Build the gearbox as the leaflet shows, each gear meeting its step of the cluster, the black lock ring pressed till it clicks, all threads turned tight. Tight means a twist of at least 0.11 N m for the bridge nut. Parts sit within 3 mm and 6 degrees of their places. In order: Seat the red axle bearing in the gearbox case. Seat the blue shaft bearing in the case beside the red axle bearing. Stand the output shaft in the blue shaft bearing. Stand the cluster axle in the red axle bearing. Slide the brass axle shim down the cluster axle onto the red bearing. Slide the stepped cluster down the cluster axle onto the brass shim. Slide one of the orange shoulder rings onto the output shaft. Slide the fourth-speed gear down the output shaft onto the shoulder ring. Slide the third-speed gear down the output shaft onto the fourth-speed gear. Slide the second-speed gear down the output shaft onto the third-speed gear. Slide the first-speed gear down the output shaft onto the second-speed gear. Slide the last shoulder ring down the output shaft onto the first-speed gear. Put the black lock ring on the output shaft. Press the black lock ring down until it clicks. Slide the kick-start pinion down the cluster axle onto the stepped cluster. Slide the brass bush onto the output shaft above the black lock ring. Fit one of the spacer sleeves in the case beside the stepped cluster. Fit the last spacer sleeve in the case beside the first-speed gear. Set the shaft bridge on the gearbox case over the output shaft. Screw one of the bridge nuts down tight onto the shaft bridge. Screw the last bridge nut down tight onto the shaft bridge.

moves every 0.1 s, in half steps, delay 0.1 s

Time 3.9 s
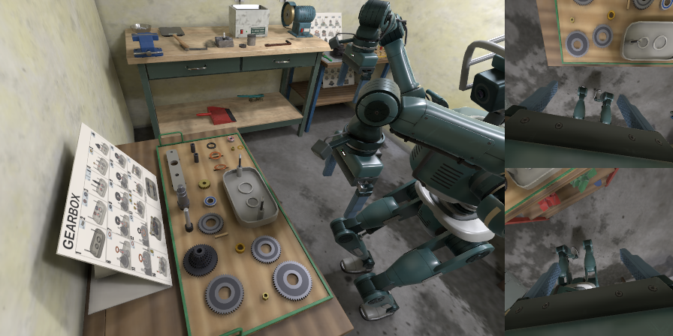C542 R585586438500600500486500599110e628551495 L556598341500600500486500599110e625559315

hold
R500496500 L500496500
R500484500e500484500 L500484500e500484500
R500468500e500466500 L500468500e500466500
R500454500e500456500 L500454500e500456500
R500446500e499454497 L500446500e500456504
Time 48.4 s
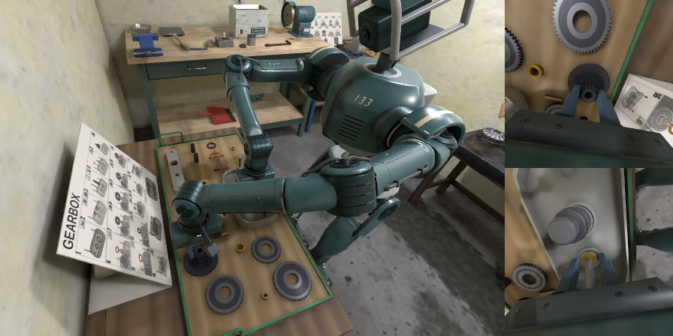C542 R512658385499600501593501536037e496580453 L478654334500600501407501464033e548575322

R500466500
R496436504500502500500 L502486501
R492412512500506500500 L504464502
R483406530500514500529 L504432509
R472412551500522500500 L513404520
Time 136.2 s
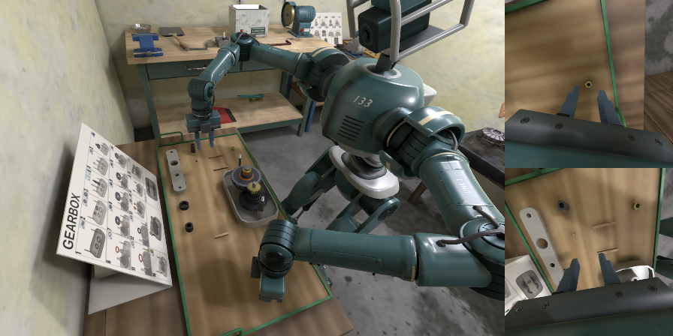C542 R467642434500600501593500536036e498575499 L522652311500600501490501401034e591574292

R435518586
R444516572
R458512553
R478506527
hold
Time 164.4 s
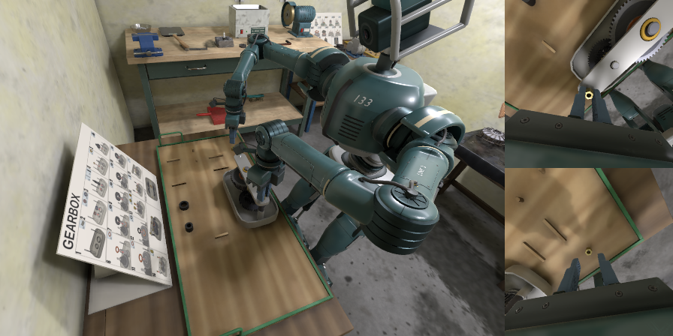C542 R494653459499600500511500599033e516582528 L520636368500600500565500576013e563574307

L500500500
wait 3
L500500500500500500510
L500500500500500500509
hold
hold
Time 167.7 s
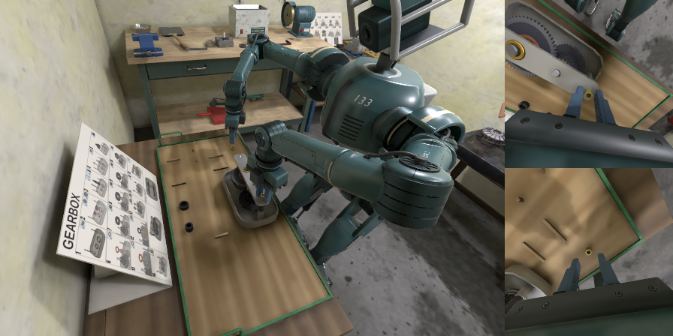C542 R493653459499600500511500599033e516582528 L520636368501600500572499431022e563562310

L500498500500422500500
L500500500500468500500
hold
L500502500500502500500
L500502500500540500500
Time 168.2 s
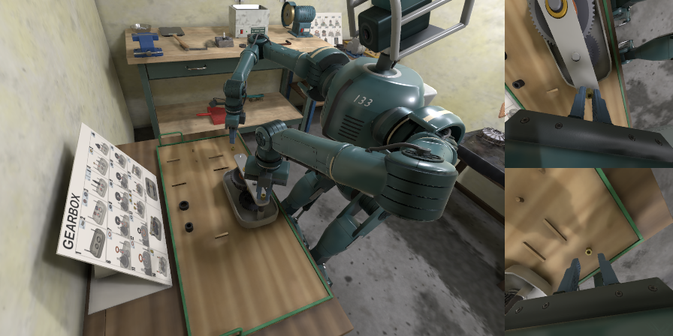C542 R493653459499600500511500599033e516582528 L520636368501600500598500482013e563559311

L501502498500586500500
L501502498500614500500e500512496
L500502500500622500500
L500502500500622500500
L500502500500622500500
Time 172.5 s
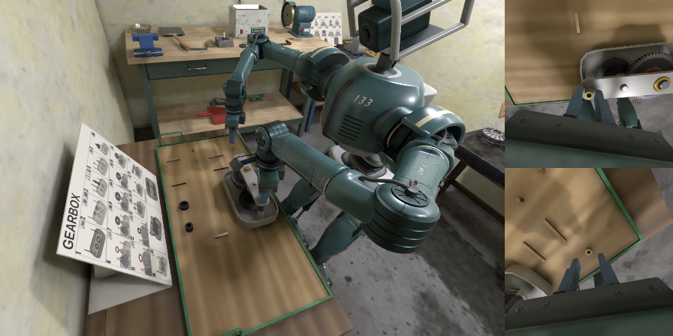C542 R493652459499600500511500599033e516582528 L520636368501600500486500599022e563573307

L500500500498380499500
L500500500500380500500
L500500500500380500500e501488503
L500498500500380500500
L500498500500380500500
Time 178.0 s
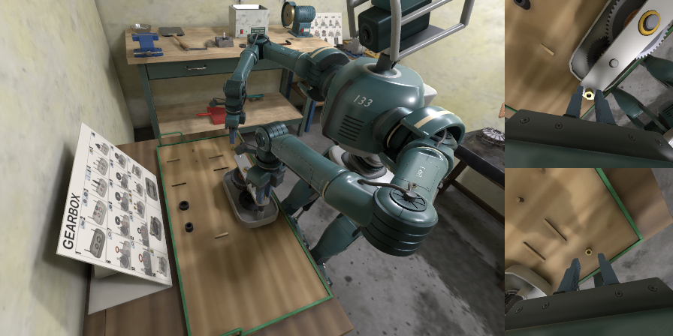C542 R493653459499600500511500599033e516582528 L520637368501600500569500572022e563575307

L500500500500406500500
L500500500500386500500e502488501
L500500500500380500500
L500500500500378500500
L500500500500382500500
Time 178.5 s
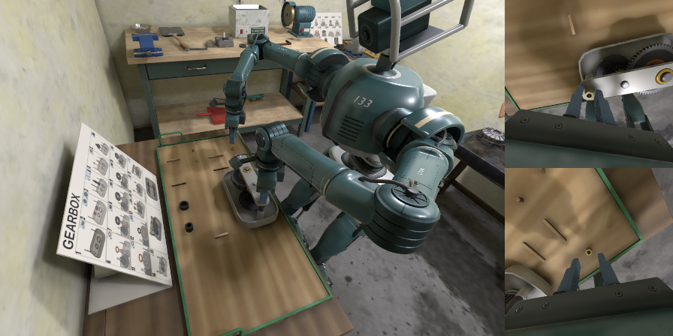C542 R493653459499600500511500599033e516582528 L520637368500600500486500599022e563573307

L500500500500380500500e498490504
L500500500500382500500
L500500500500380500500e502486501
L500500500500380500500
L500500500500380500500
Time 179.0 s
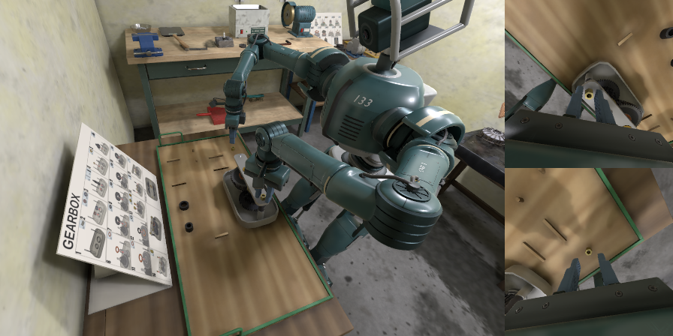C542 R493653459499600500511500599033e516582528 L520637368501600500410501544022e563571307

L500500500500382500500e502488501
L500500500500380500500
L500500500500382500500
L500500500500380500500e501488503
L500500500500378500500
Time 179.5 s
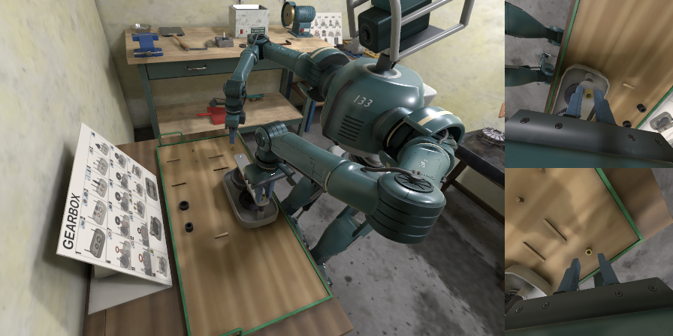C542 R493653459499600500511500599033e516582528 L520637368501600500419501441022e563568308

L500500500500378500500
L500500500500380500500e500484504
L500500500500382500500
L500500500500380500500
L500500500498380499500e499484506
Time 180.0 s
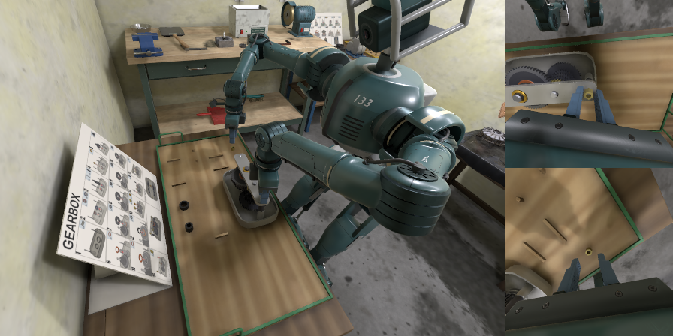C542 R493653459499600500511500599033e516582528 L520637368501600500527500404022e563564309

L500500500498382499500
L500500500500382500500
L500500500500392500478e502484505
L500500500500434500500
hold
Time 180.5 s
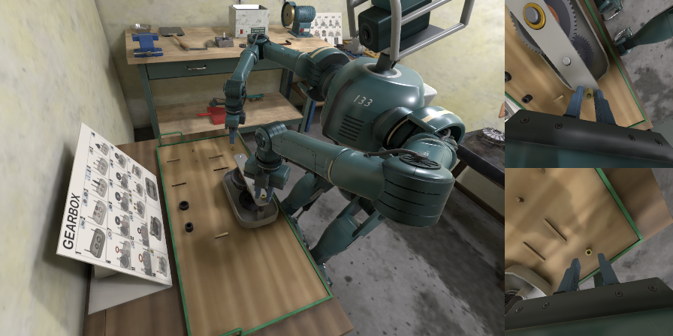C542 R493653458499600500511500599033e516582528 L520637368501600500594499466021e563561310

hold
L500500500500512500500
L500500500500554500500
L500500500500596500500
L500500500500616500500
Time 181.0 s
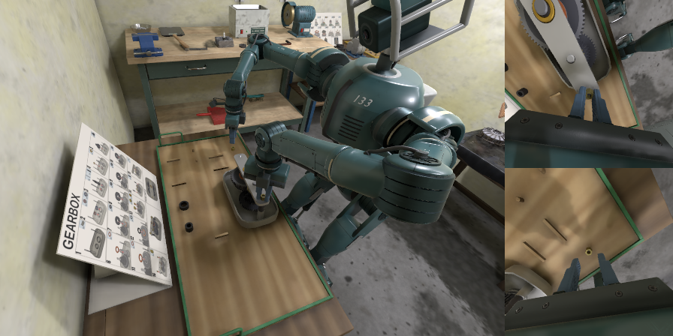C542 R493652458499600500511500599033e516582528 L520637368501600500592499461013e563561310

L500500500500618500500
L500500500500618500500e500510496
L500500500500618500500
L500500500500620500500
L501500498500620500500
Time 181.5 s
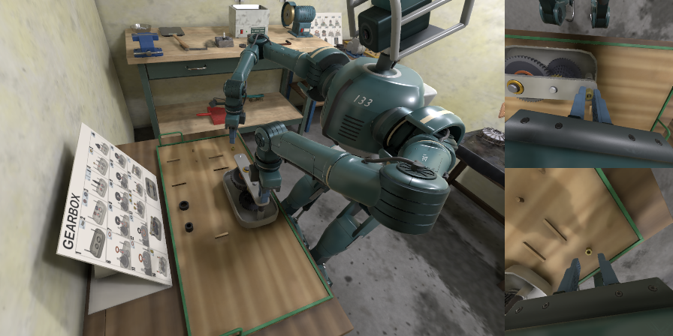C542 R493652459499600500511500599033e516582528 L520637368501600500510500400013e563565309

L501500498500620500500
L501500498500618500500e502508496
L501500498500618500500
L501500498501618498500
L501500498501618498500
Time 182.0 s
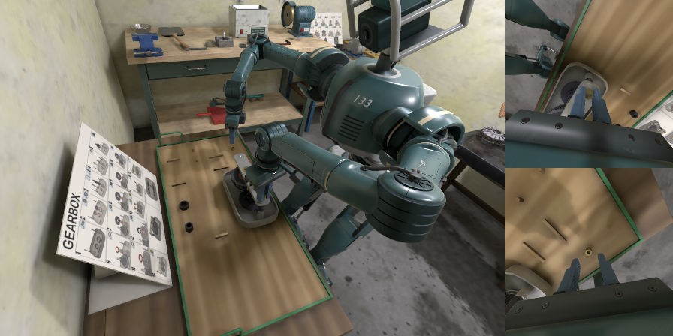C542 R493653459499600500511500599033e516582528 L520637368500600500416500446013e563568308

L501500498500620500500e501506498
L501500498500620500500
L501500498500618500500
L501500498500620500500
L501500498500620500500e502506496
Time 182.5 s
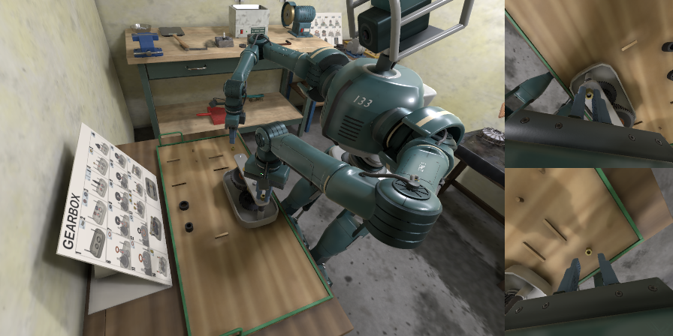C542 R493653459499600500511500599033e516582528 L520637368501600500419501559013e563572307

L501500498500618500500
L501500498500620500500
L500500500500618500500
L500500500500618500500e501502498
L500500500500620500500
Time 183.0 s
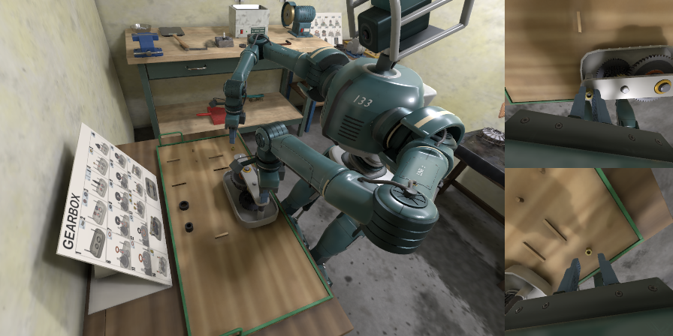C542 R493653459499600500511500599033e516582528 L520637368501600500504500600013e563574307

L500500500500608500500
L500500500500566500500
L500500500500524500500
hold
hold
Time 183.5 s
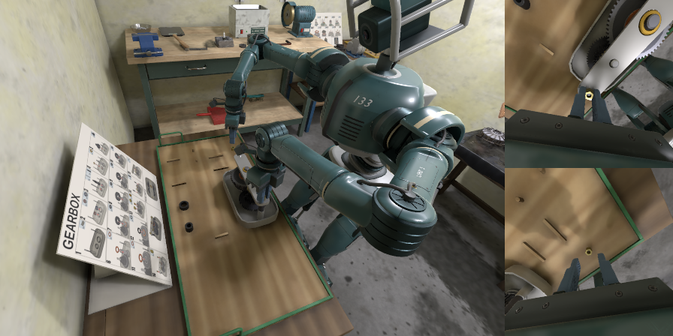C542 R493653459499600500511500599033e516582528 L520637368501600500570500572013e563575307

L500500500500500500510
L500500500500500500509
hold
hold
L500500500500488500500
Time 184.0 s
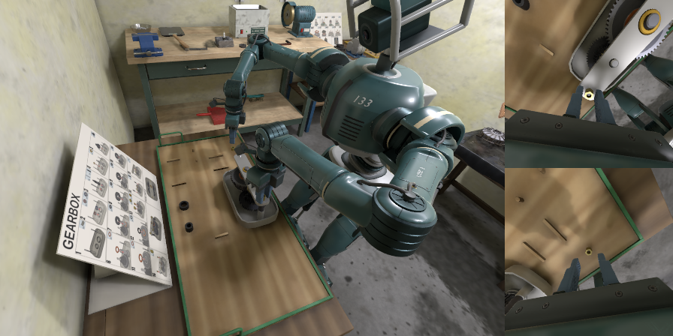C542 R493653458499600500511500599033e516582528 L520637368501600500570500572022e563575307

L500500500500446500500
L500500500500404500500e498492504
L500500500500384500500
L500500500500380500500
L500500500500382500500e503488499
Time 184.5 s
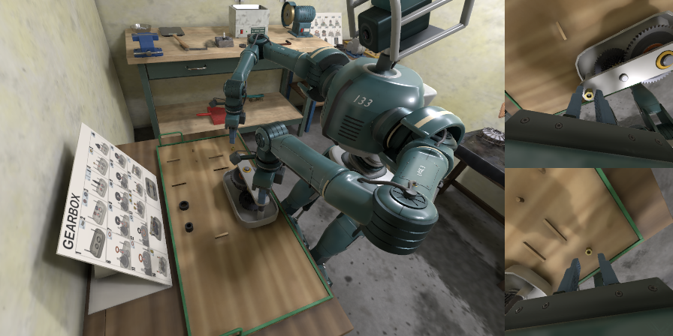C542 R493653459499600500511500599033e516582528 L520637368500600500508500600022e563574307

L500500500500380500500
L500498500500380500500
L500500500500380500500
L500500500500380500500e502486501
L500500500500382500500
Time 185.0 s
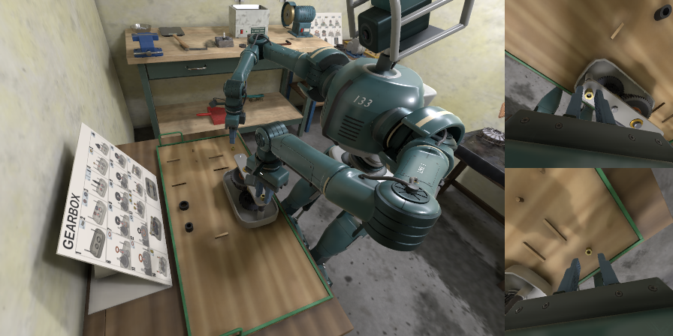C542 R493653458499600500511500599033e516582528 L520637368501600500415501553022e563571307

L500500500500382500500
L500500500500380500500
L500500500500382500500e501488503
L500500500500382500500
L500500500500382500500
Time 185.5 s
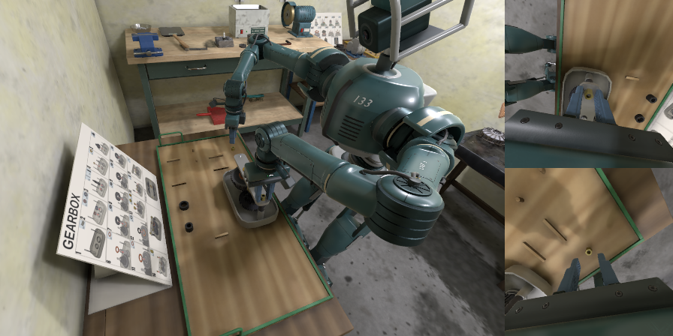C542 R493653458499600500511500599033e516582528 L520637368501600500409501459022e563569308

L500500500500380500500e501486503
L500500500500380500500
L500500500498382499500
L500500500498382499500
L500500500500380500500e502482505
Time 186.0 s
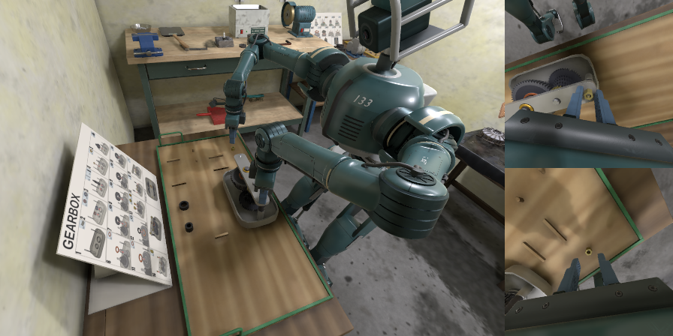C542 R493653459499600500511500599033e516582528 L520637368501600500493500400022e563566309

L500500500500380500500
L500498500500380500500
L500500500500380500500
L500500500498390499478
L500500500498434499500e499484506
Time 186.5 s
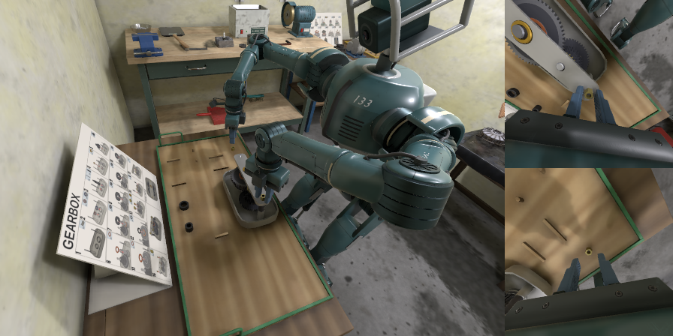C542 R493653458499600500511500599033e516582528 L520637368501600501586500449022e563562310

hold
hold
L500500500500512500500
L500500500500552500500
L500500500500594500500
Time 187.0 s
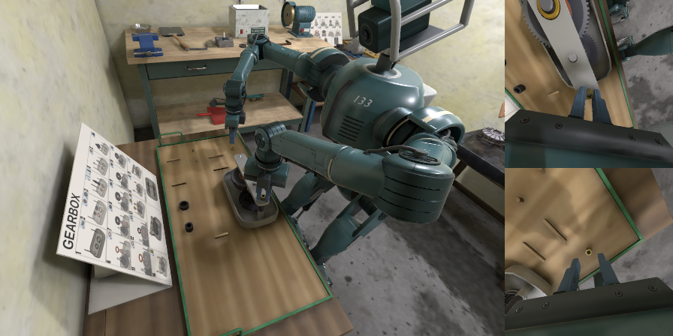C542 R493653459499600500511500599033e516582528 L520637368501600500596499473013e563561311

L500500500500614500500
L500500500500618500500
L500500500500618500500
L500500500500618500500e499510497
L500500500500618500500
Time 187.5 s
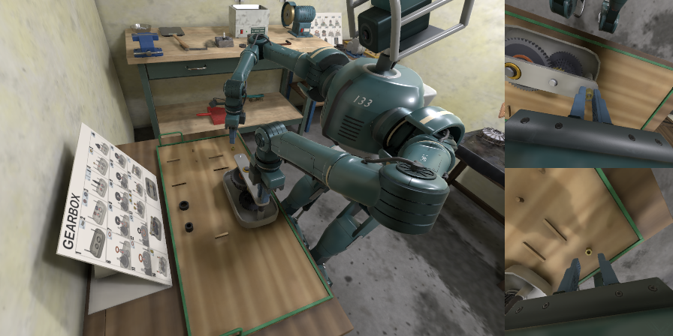C542 R493653459499600500511500599033e516582528 L520637368501600500532499405013e563565309

L501500498500620500500
L501500498501618498500
L501500498501618498500e503506495
L501498498500616500500
L501498498500618500500
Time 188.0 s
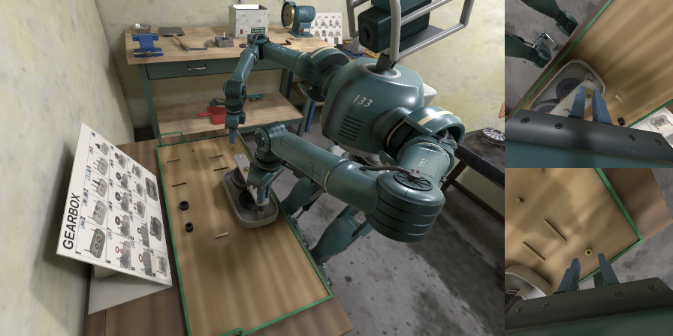C542 R493653459499600500511500599033e516582528 L520637368501600500432500427013e563568308

R501500498 L501498498500616500500
L501498498500618500500
L501498498500618500500
L501498498501618498500e501504498
L501498498501618498500
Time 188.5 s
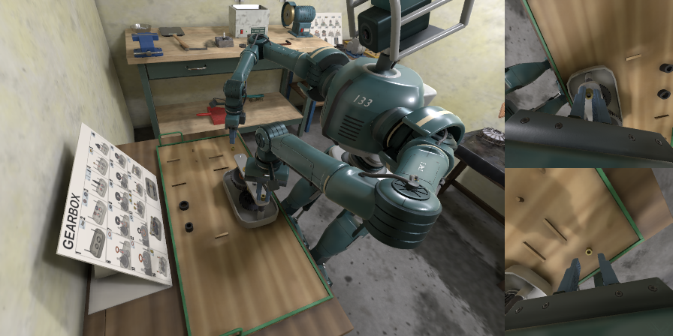C542 R494653458499600500511500599033e516582528 L520637368500600500403500525013e563571307

L501498498500610500500
L501498498500586500500
L501498498500562500500
L501498498500548500500
L500498500500544500500
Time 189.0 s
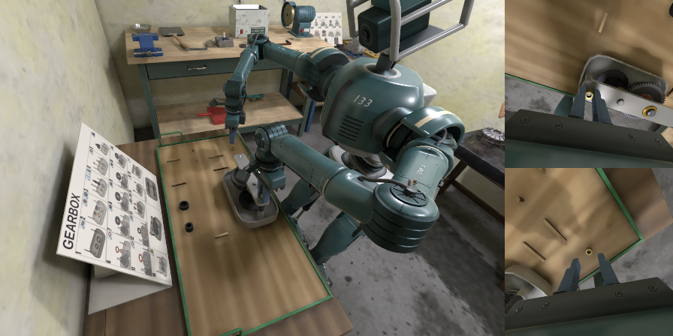C542 R494653458499600500511500599033e516582528 L520637368501600500456500590013e563573307

L500498500500546500500
L500498500500542500500e499496502
L501498498500526500500
L501498498500510500500
hold
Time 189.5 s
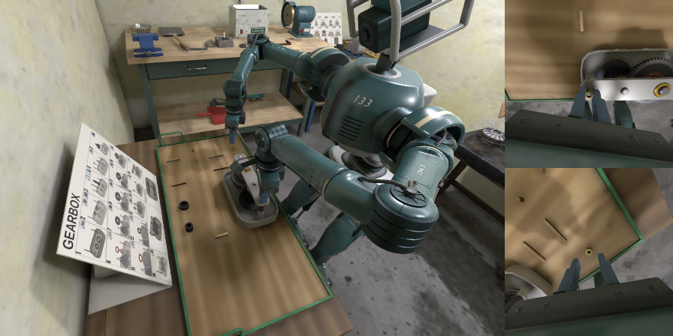C542 R494653458499600500511500599033e516582528 L520637368501600500490500599014e563573307

hold
L500498500500502500512
hold
L500500500500500500500
L500500500
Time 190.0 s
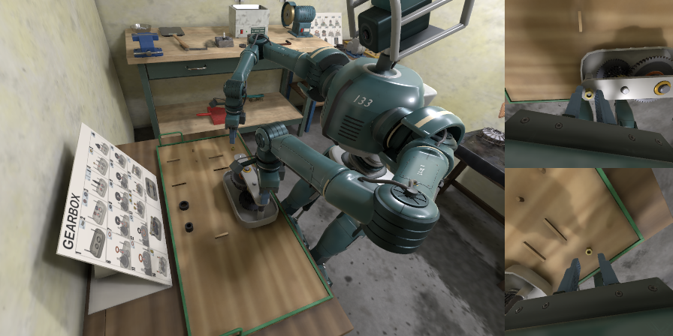C542 R494653458499600500511500599033e516582528 L520637368501600500491500600026e563573307

R500502500500496500500 L500496500
R500508500500482500500 L500478500
R500514500500466500500 L504462493500496500500
R498522499500446500500 L513452469500484500500
R498528499500436500500 L525454441500474500500
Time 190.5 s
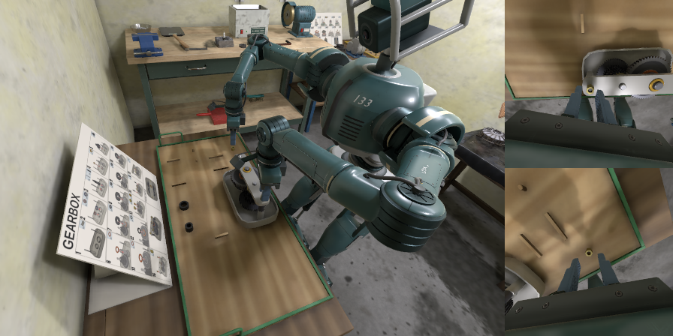C542 R493655458499600500493500600033e516583528 L521632367501600500489500599026e564571307

R500530500502448501500 L533466420500466500500
R501530498500470500500 L537480413498462499500e581494455
R500530500500486500500 L539486412498460499500e586498458
R500528500500496500466 L541484409501460498500e587504465
R500516500 L539484408501460498500
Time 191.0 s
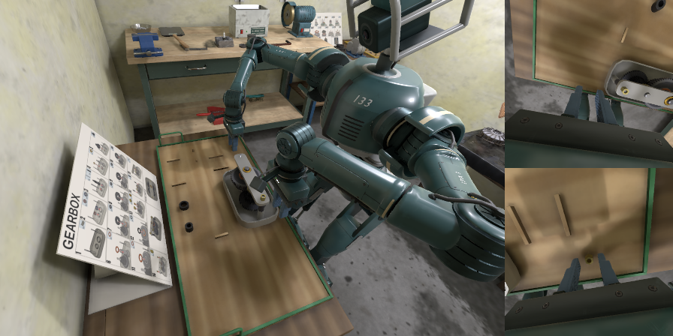C542 R493663458499600500461500592032e514585526 L530624346500600500457500590026e583569296

R500506500 L538486410498460499500
L538486411498460499500
L537486413498462499500
L530488432500470500500
L520492452500480500500
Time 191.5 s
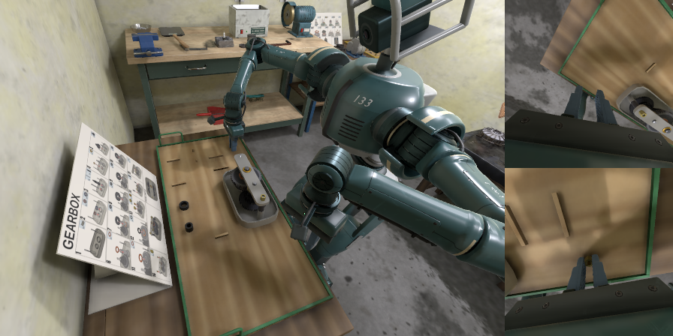C542 R493664458499600500461500592013e514586526 L540620323501600501429500570026e605573290

L510496476498490499500
L502498492498496499500
hold
hold
hold
hold
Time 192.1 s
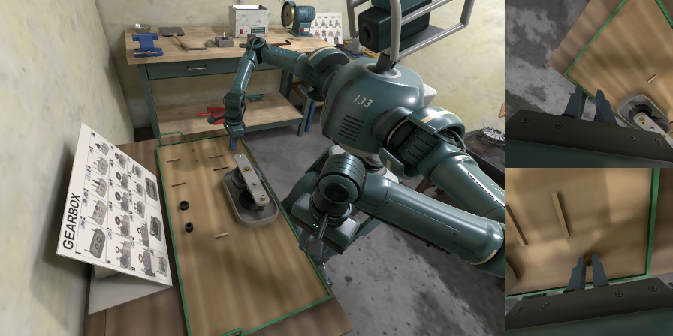C542 R493664458499600500461500592013e514586526 L542620318501600500424500565026e610574289

hold
L499500502
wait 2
R500498500
R501480498
R500458496500498500500
R502432487500494500500
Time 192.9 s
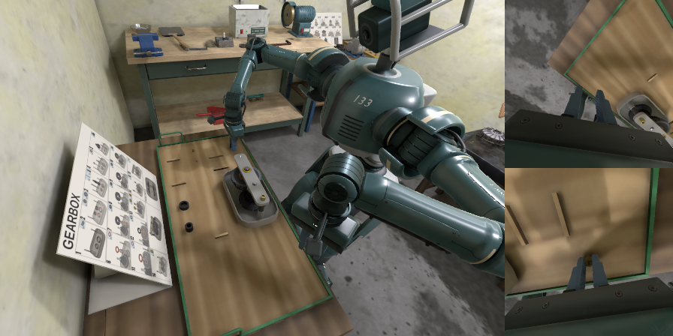C542 R493663458499600500461500592013e514585526 L542620318501600500424500565026e610574289

R505416476500488500500e495468493
R508412457500480500500 Le502494501
R511422443501474498500 L500500500
R514436427501466498500
R517450417500462500500
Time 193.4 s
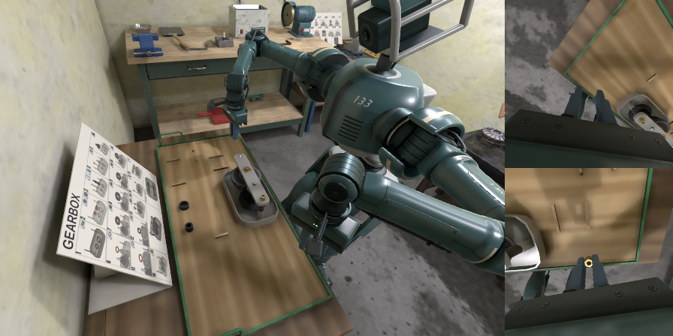C542 R495642450499600500449500586013e511577522 L542619318501600500424500565026e610574289

R518462411500458500500
R517468408500458500500
R517476408500458500500
R517484412498460499500
R513500435498470499500
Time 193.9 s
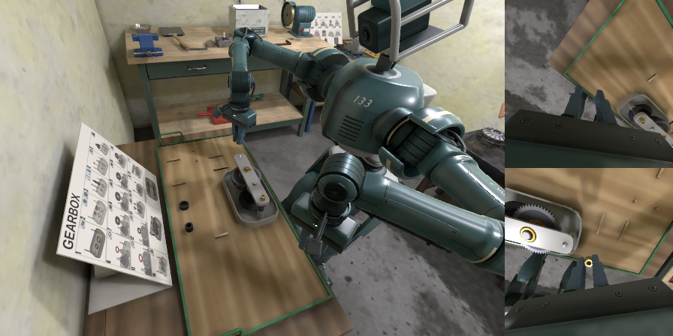C542 R499632426499600501421499561013e499571500 L542620318501600500424501565026e610574289

R507512459498480499500e489496459
R504510479e495500479
R501504494499498502500e498500495
hold
hold
